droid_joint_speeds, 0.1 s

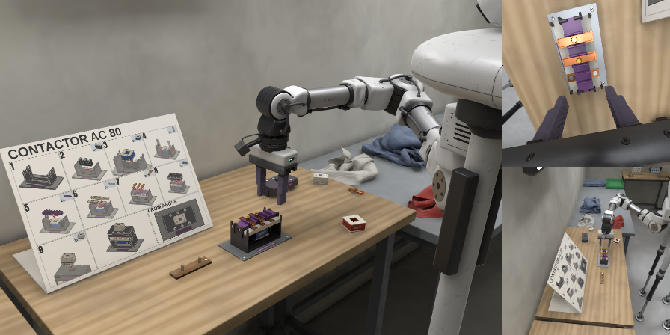R joints 27 104 -81 119 -73 91 -14, 581 234 970, 1 0 -100, 96 29 1, 54. Torso joints 603. Base. Camera -334 789 1465, 82 -44 -37, -47 -88 2

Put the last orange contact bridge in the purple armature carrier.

[0.69, -0.08, 0.11, 0.19, -0.06, 0.11, -0.59, 0.43, 0.000, 0.000, 0.000, 0.00]
